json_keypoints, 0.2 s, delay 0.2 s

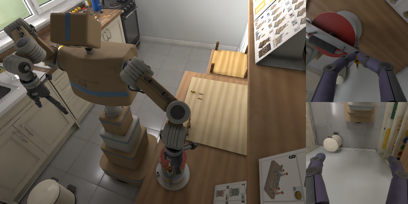R 344 -29 393, 0 0 -100, 0 100 0, 126, tips 0 -74 146, 0 74 147. L 388 547 264, 0 0 -100, 80 60 0, 0, tips 0 7 145, 0 -7 146. Base. Camera 660 604 957, -62 -26 -74, -32 95 -7
{"right": {"points": [344.7, -28.5, 512.8, 344.4, -102.0, 393.0, 344.4, 44.1, 392.5], "thumb": [0.0, -74.4, 146.1], "index": [0.0, 73.7, 146.7]}, "left": {"points": [388.2, 547.1, 383.7, 395.8, 553.3, 263.7, 379.9, 541.2, 263.7], "thumb": [0.0, 7.2, 145.1], "index": [0.0, -7.0, 146.0]}, "base": [0.0, 0.0, 0.000]}

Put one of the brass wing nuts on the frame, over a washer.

{"left": {"points": [386.5, 547.3, 378.3, 394.2, 553.5, 258.3, 378.3, 541.4, 258.3], "thumb": [0.0, -7.0, 138.1], "index": [0.0, 14.4, 133.8]}}
